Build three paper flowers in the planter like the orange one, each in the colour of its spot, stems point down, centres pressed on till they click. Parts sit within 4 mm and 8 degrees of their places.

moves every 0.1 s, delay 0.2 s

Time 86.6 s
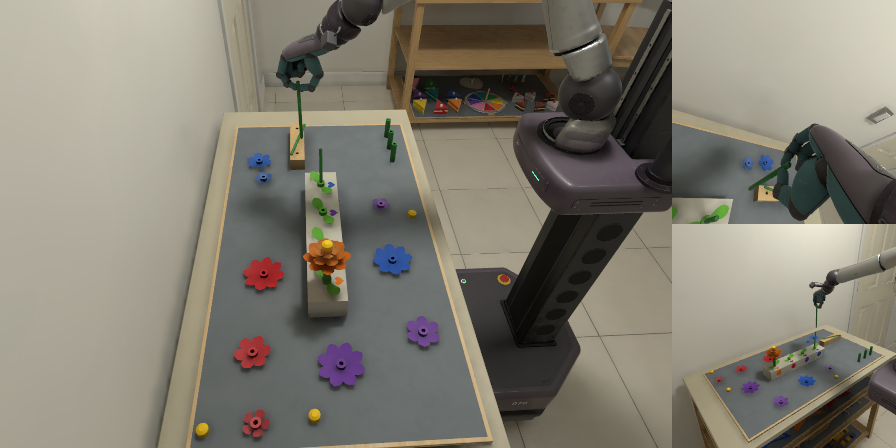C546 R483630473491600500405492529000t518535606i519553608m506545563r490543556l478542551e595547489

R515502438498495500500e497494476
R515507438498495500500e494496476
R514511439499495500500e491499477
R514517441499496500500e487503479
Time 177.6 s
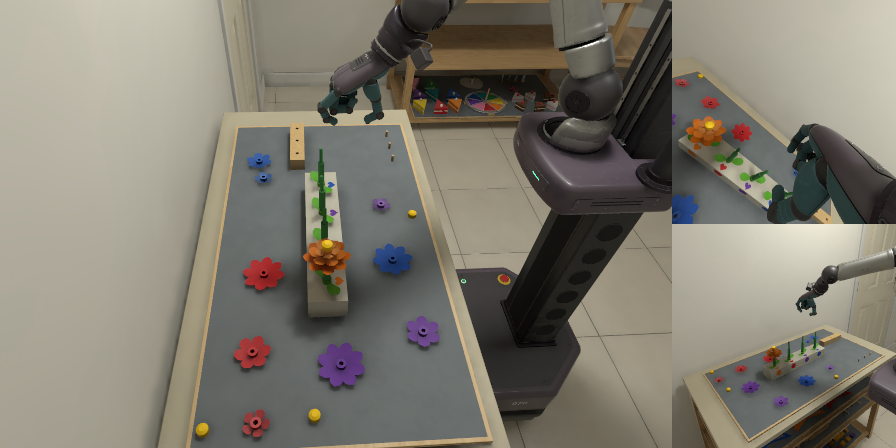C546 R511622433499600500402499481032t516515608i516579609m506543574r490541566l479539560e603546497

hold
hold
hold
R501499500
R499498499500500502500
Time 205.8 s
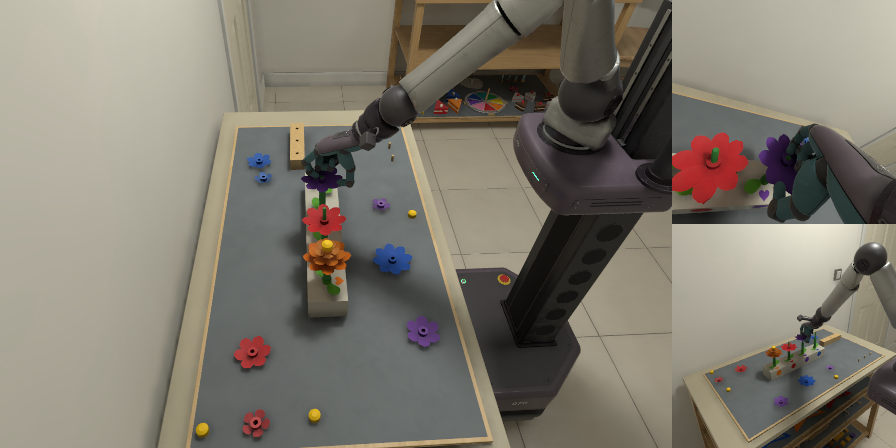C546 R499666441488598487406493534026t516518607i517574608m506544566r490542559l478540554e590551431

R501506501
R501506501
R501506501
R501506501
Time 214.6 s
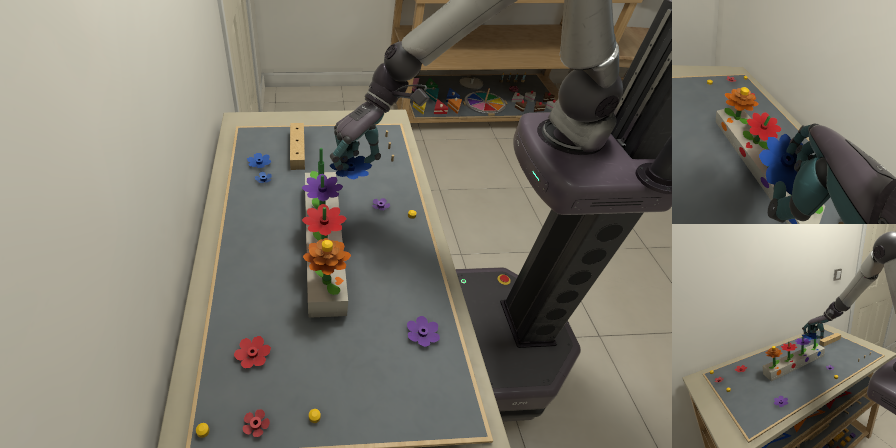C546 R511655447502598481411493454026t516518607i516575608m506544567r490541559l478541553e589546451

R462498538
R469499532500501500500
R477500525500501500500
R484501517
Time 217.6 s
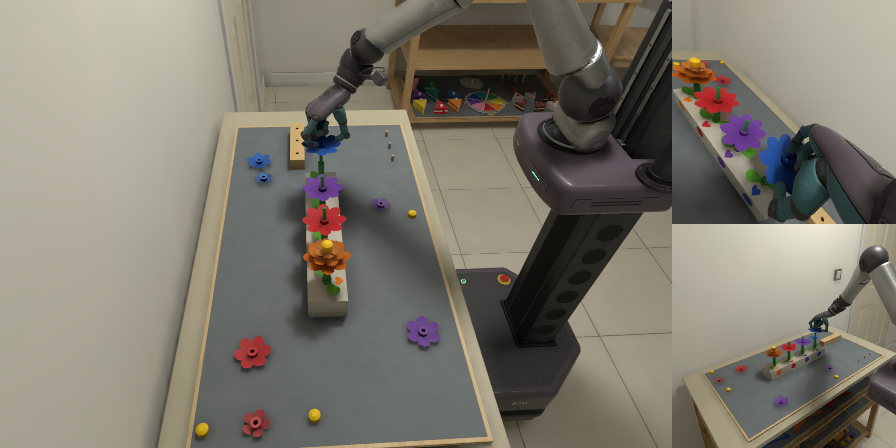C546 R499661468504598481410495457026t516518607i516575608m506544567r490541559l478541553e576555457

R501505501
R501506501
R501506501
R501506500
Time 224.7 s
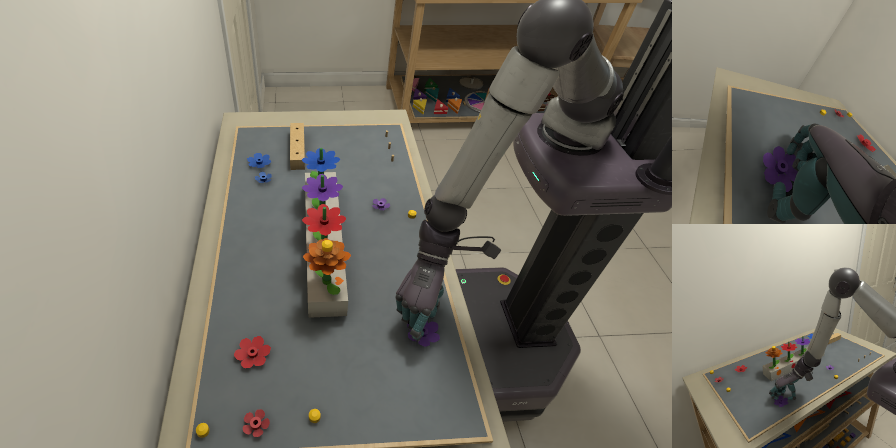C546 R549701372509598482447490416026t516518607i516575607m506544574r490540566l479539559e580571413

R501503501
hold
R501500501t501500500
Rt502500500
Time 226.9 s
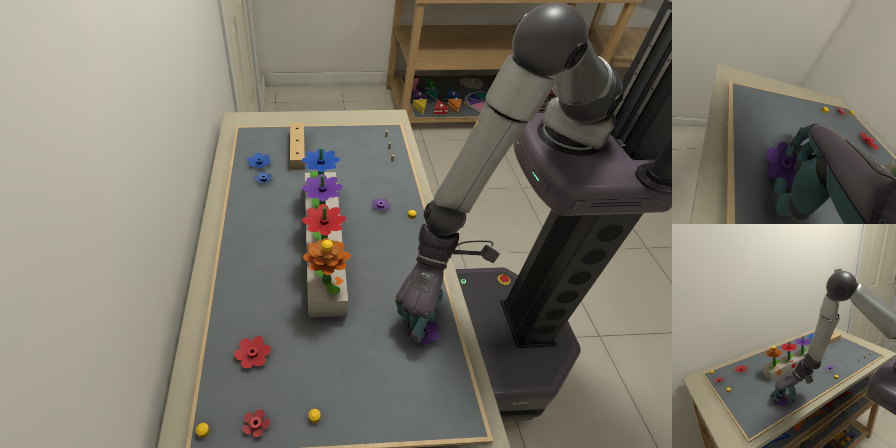C546 R549702372509598482447490416018t517523606i517569607m506544566r490541560l478540554e580571413

R495461509500502500500
R490453515500503500500e516465528
R483450523500505500500
R477451530500507500500
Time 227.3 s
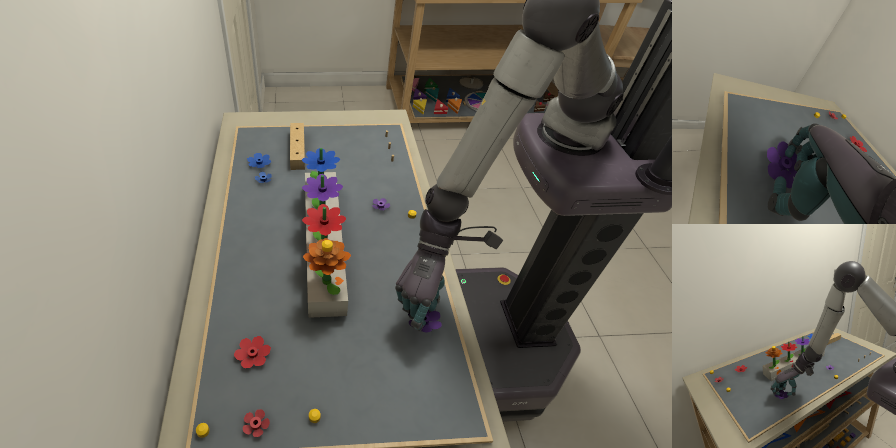C546 R547690374509598482445490417018t518523606i517569607m506544566r490541559l478541553e584561421

R472455536500509500500
R469459540500509500500
R468464542500510500500
R466468544500510500500
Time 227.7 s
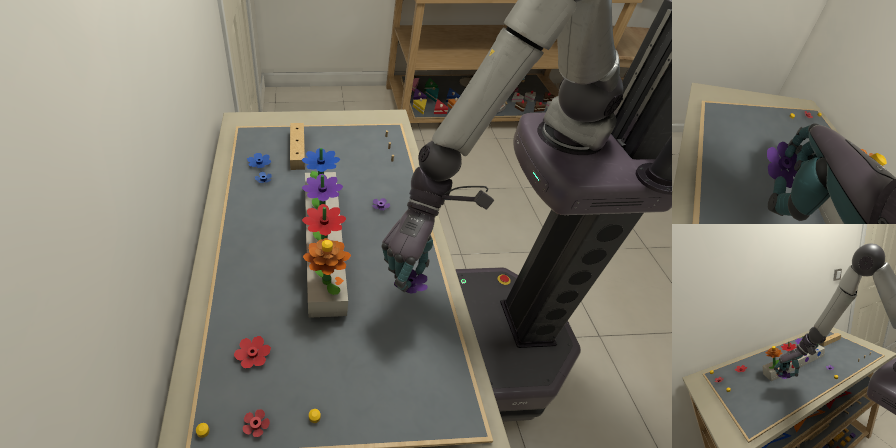C546 R539675384507598481438489422018t518524606i517569607m506544566r490541559l478541553e588552431

R465471546500511500500
R463474547500511500500
R463477548500511500500
R462479548500511500500
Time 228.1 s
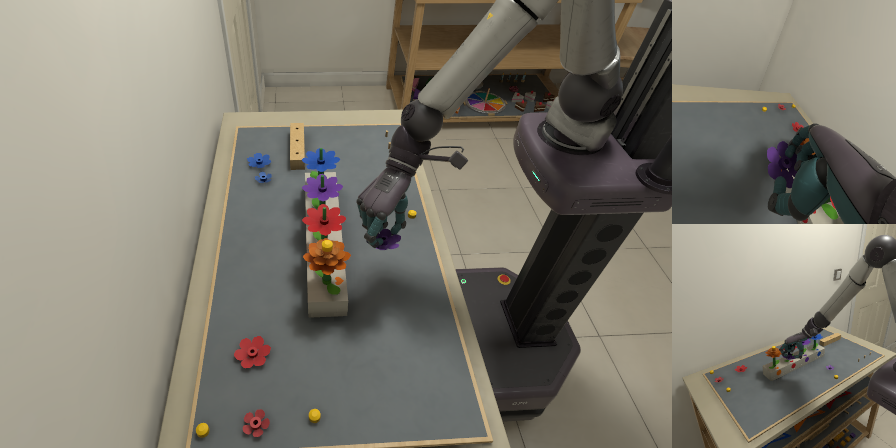C546 R526664400505598480428489431018t518523606i517569607m506544566r490541559l478541553e592546441

R462482549500512500500
R462484549500512500500
R462487550500512501500
R462489549500512501500
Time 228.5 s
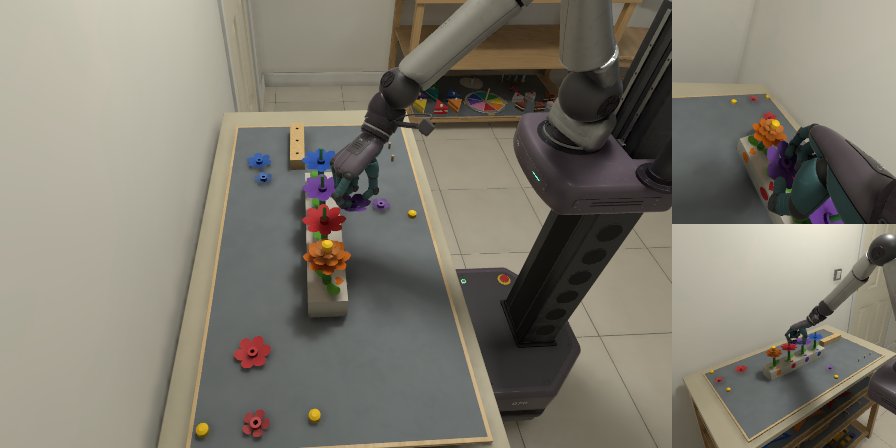C546 R512656417502598480419490442018t518523607i517569607m506544566r490541559l478541553e592545446

R464493546500511500500
R468497542500510500500
R476501532500508500500
R483503523
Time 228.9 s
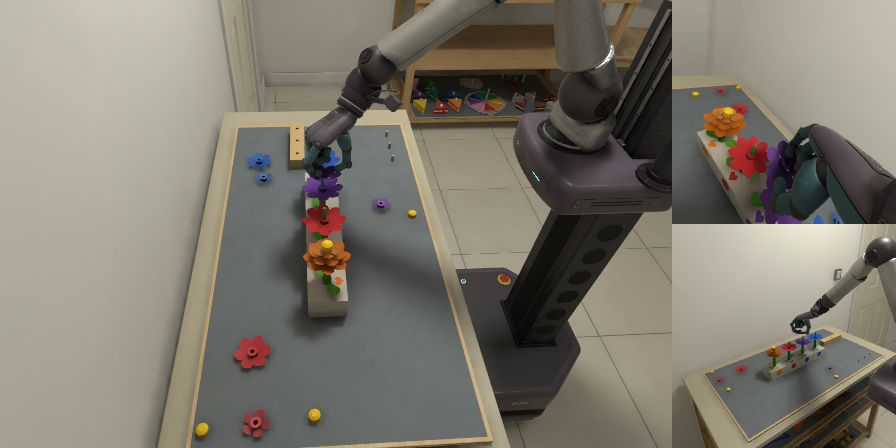C546 R496653436499598480411490456018t518523607i517569607m506544566r490541559l478541553e585548449

R490504515501503501500
R494504510501502501500
R497504505
R499503502500501500500
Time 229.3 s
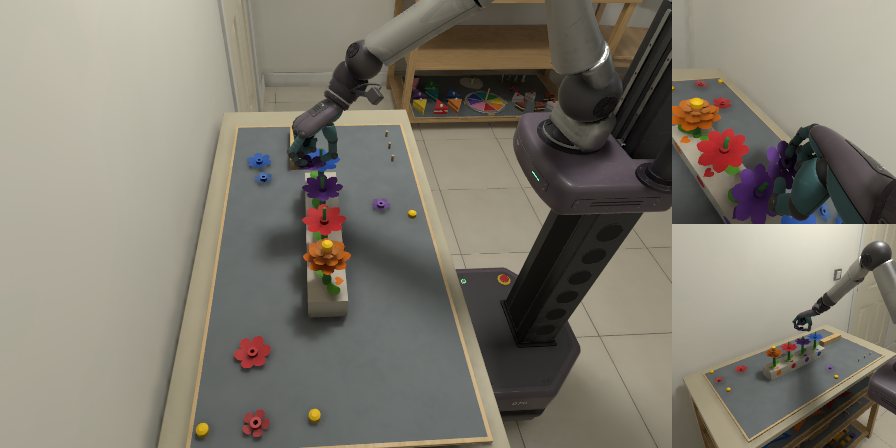C546 R491655443497598480409490460018t518523607i517569608m506544566r490541559l478541553e582551450

R500502501
R501501501
hold
hold
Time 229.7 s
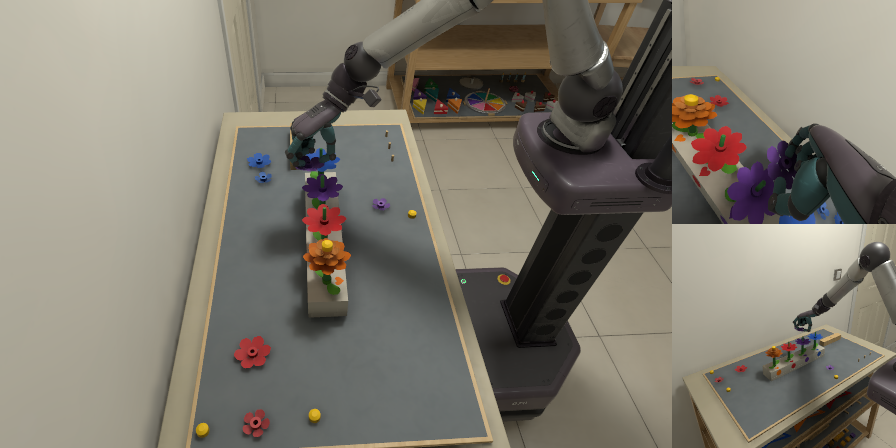C546 R491656443497598480409490461018t518523607i517569608m506544566r490541559l478541553e581551450

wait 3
R508503500503500499500
R515506499506499498500
R520508498508499497500
R519507498509499498500
R515506499507499498500
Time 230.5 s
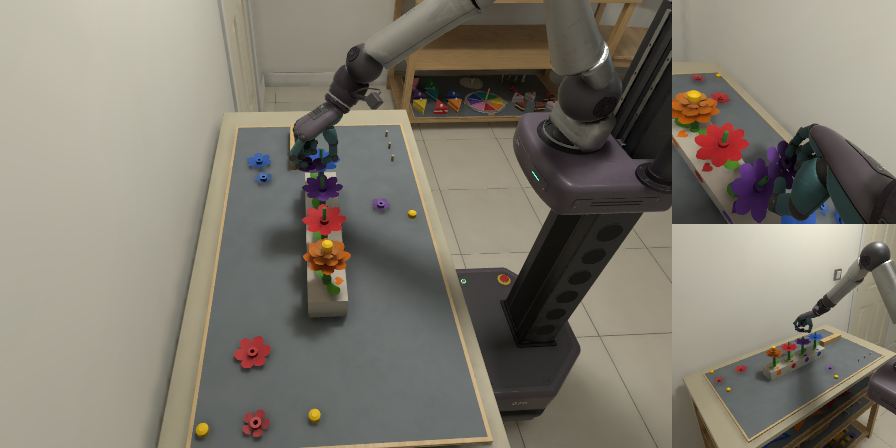C546 R494658443499599485409493460018t518523607i517569608m506544566r490541559l478541553e583550448

R509505500
hold
hold
hold
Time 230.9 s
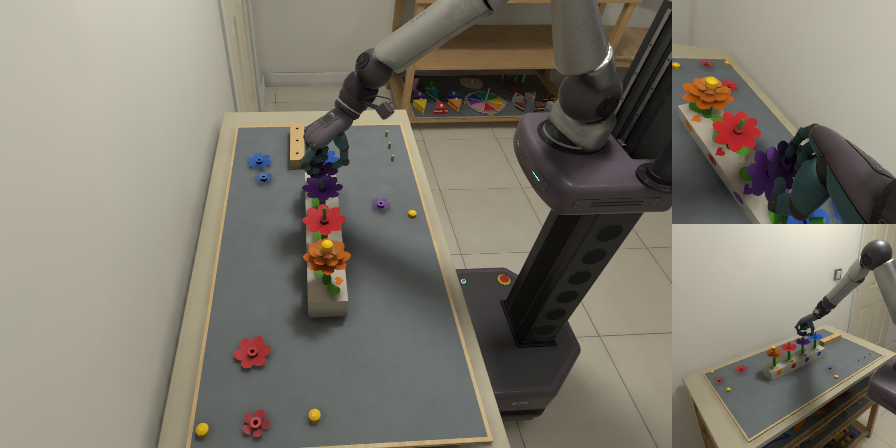C546 R498660443501600492409498459018t518523607i517569608m506544566r490541559l478541553e585549446

hold
R502500501
R502501501
R502503501
R501504501
R501506501
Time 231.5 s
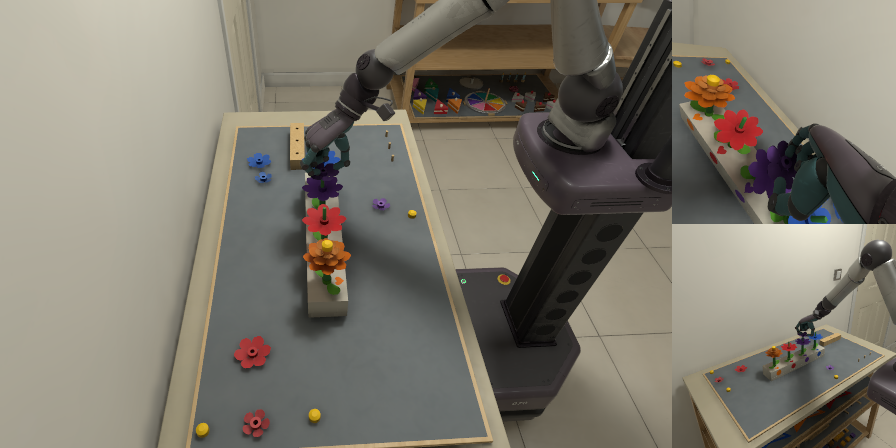C546 R499660443501600492409498459018t518523607i517569608m506544566r490541559l478541553e584550446

R501506501
R501507501
R501506501
R501506501
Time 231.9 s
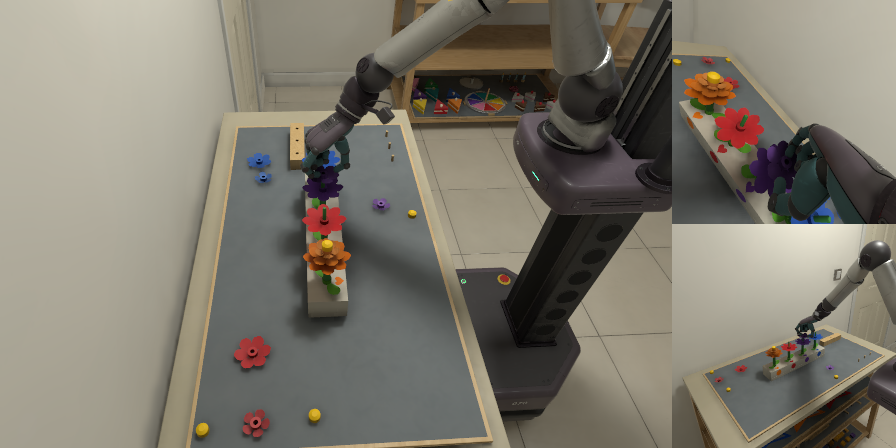C546 R499663443501600492409498459018t518523607i517569608m506544566r490541559l478541553e583551446

R501506500
R501506500
R501506500
R501506501
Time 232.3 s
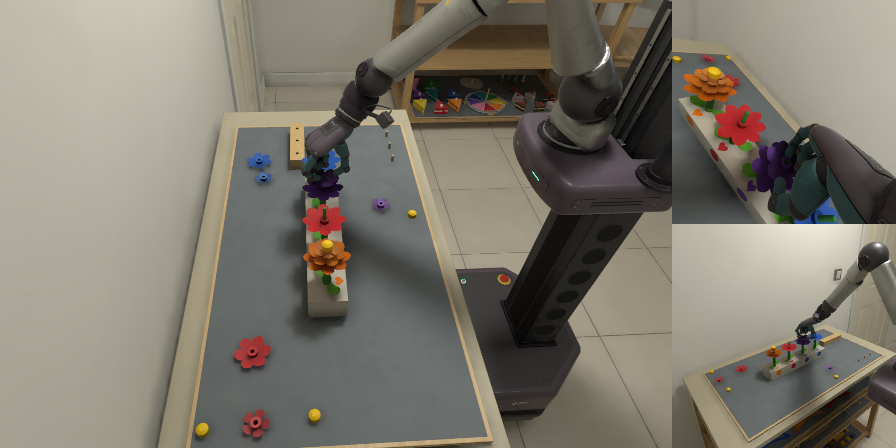C546 R499665443501600492409498459018t518523607i517569608m506544566r490541559l478541553e582552447

R501506501
R501506501
R501505501
hold
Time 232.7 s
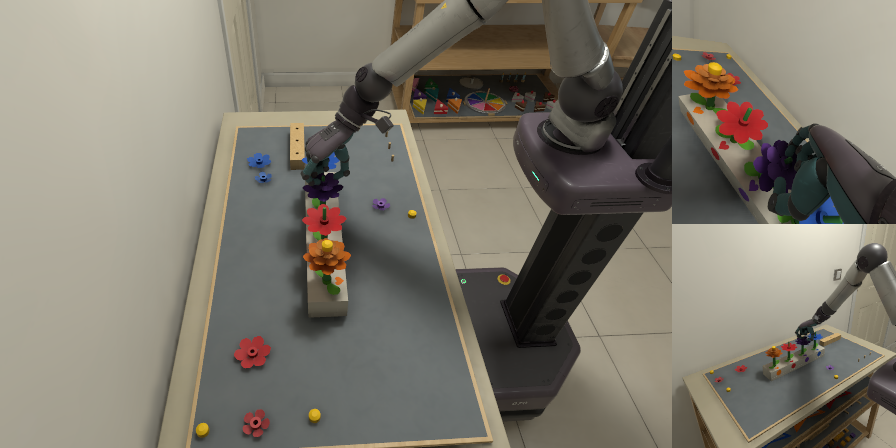C546 R499667443501600492409498459018t518523607i517569608m506544566r490541559l478541553e580552447

hold
hold
Rt499502499i500496499
Rt499500499i500499499m500500502r500500501l501500501
Rt499497500i499503500m500500506r500500503l500500503
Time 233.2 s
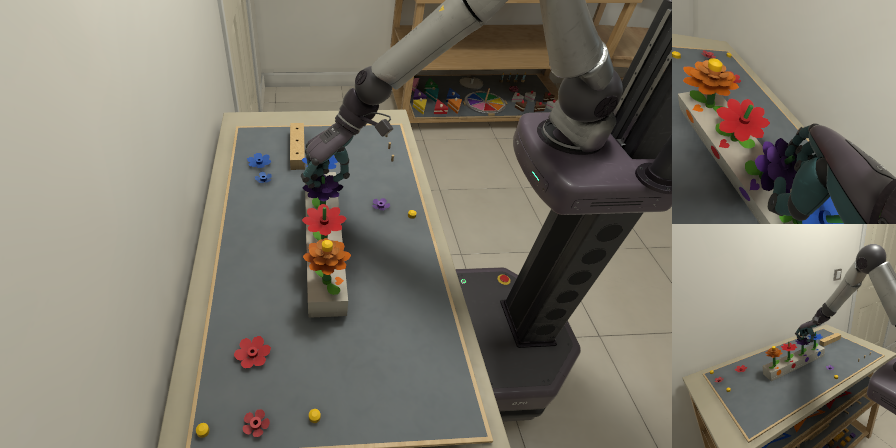C546 R499669443501600492409498459018t518523607i517569608m506544566r490541559l478541553e580553447

Rt499496500i499506500m500500507r500500504l500498505
Rt499496500i499506500m500500506r500500504
Rl501499503
Rt500499500i500501500m500500501r500500502
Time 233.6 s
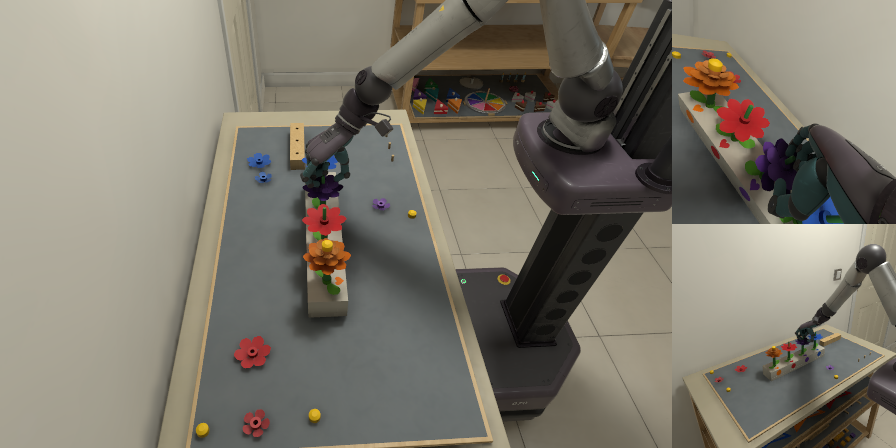C546 R499669443501600492409498459022t517521607i517572607m506543572r490541562l478540556e580553447

R501498501
Rr500499501
R501495501r500499501
R501490500
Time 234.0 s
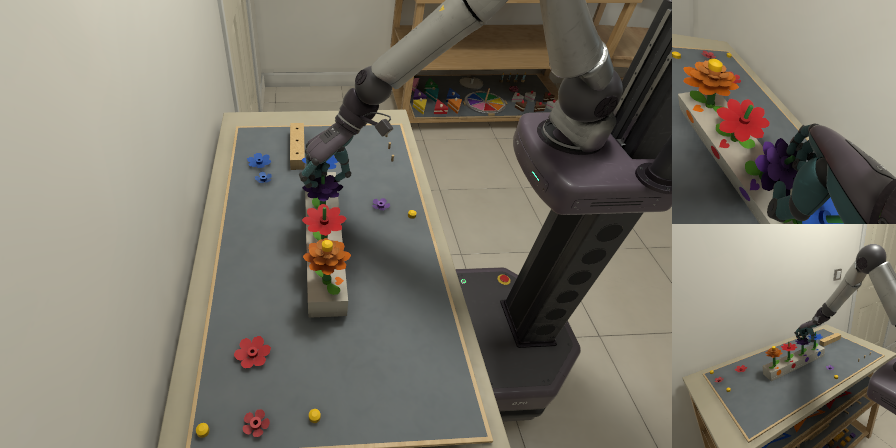C546 R499669443501600492409498459026t516518607i516575607m506543574r490541565l479539559e580553447

R501481500
R500472502
R498465505
R494463510
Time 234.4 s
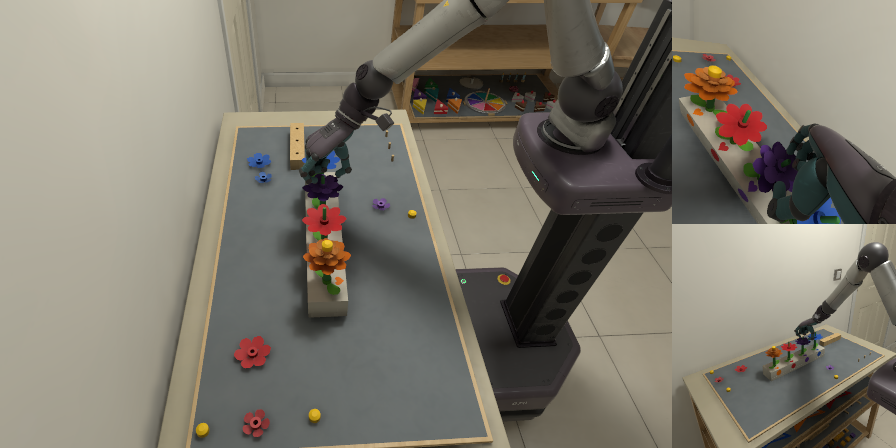C546 R499663443501600492409498459026t516518607i516575607m506543574r490540566l479539559e583551446

R486470521499501500500
R478481532498502500500
R471496542497503501500
R468508548497503501500
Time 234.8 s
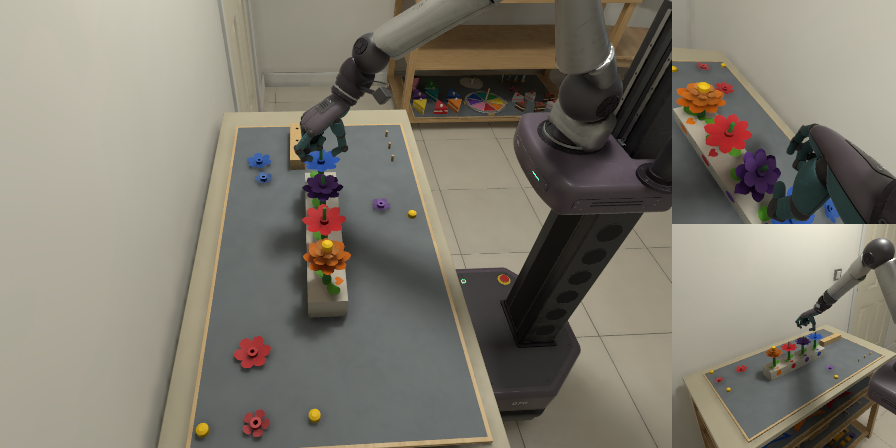C546 R494652449501600491409498460026t516518607i516575607m506543574r490540566l479539559e585549447

R467517550497503501500
R467522549497503501500
R467525548
R468528547498503502500
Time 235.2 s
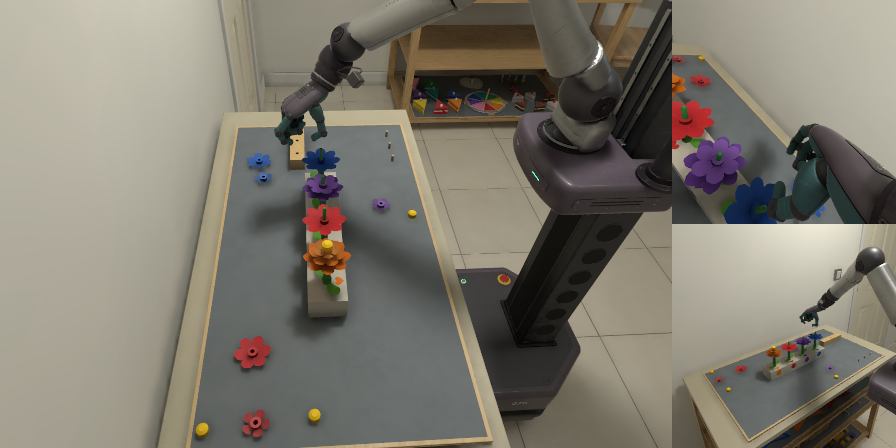C546 R482657466500599488407496463026t516518607i516575607m506543574r490540566l479539559e572558454

R469531545498503502500
R470533544497503502500
R471535543
R472537543498502501500
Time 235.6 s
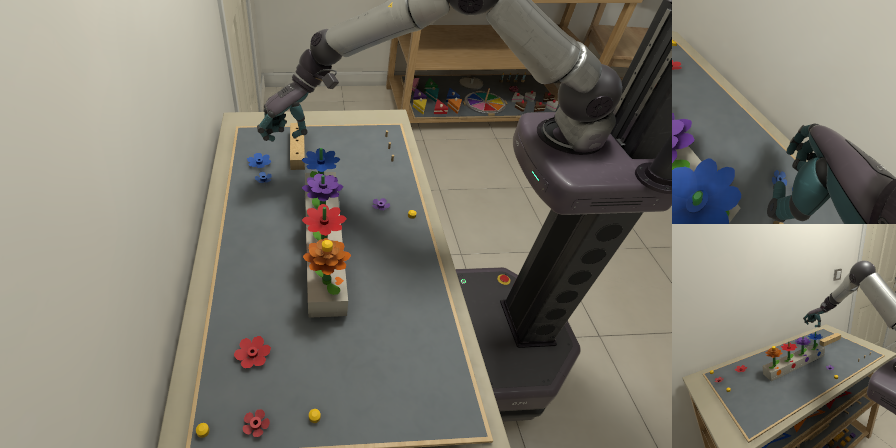C546 R471666480499599485406494466026t516518607i516575607m506543574r490540566l479539559e563569462

R473539541498503502500
R474540538498503502500
R477539533498502502500
R482537527498502501500
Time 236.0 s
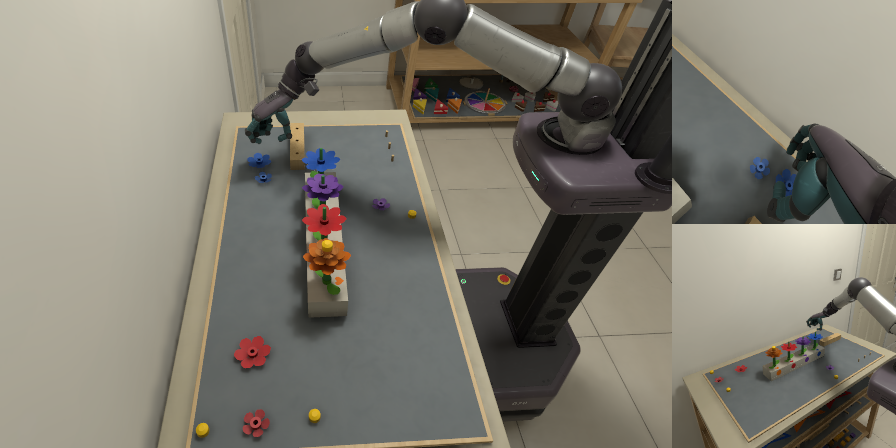C546 R460680496497598483405492469026t516518607i516575607m506543574r490540566l479539559e554588474

R488533519
R492526512
R496517505
R499509502
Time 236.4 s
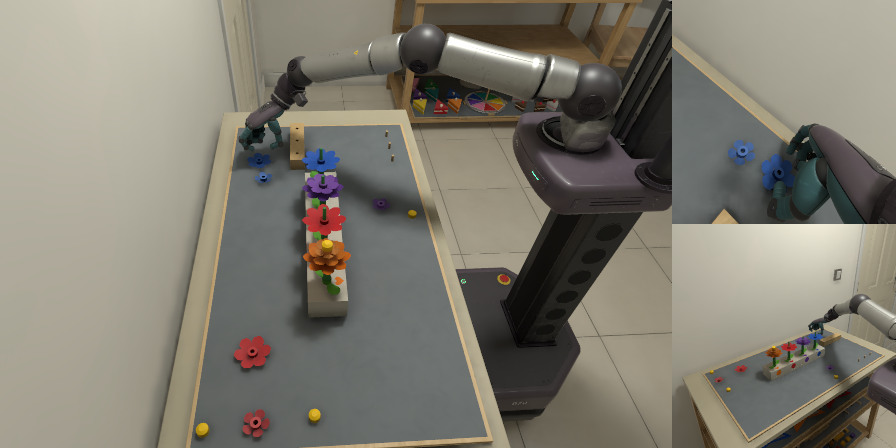C546 R453695505497598480405491471026t516518607i516575607m506543574r490540566l479539559e550612485

R500504500
hold
R501501500
hold
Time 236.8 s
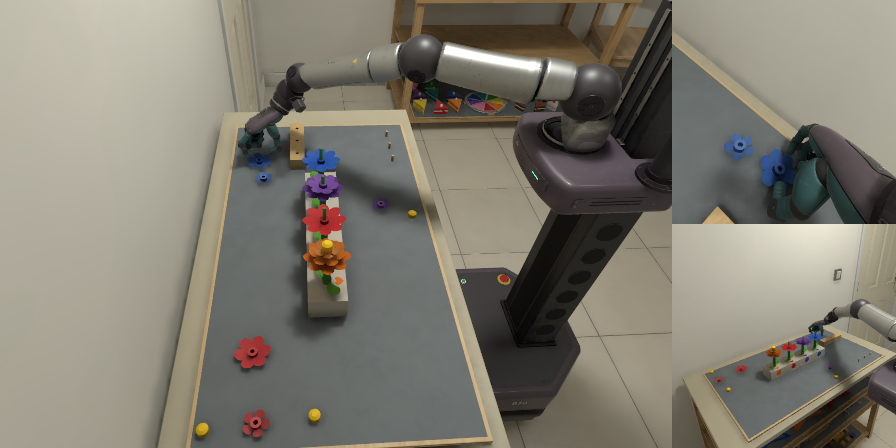C546 R453697506496598480405490471026t516518607i516575607m506543574r490540566l479539559e551616487

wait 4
R501499499
hold
R501498498
hold
hold
